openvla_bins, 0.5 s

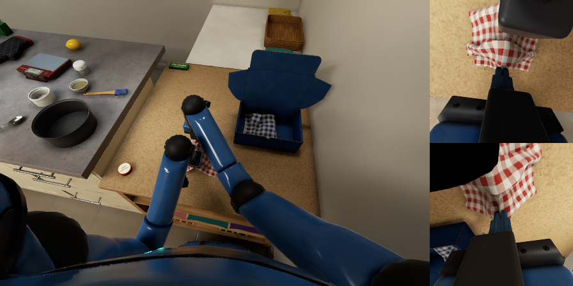R -64 -19 799, 1 43 90, -98 -19 10, 2. L -88 77 736, 5 28 96, 98 18 -10, 2. Base. Head 7 56. Camera 753, 0 -56 -83

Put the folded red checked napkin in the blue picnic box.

129 126 125 130 128 128 0 128 126 125 130 128 128 0 128 128 128 128 128
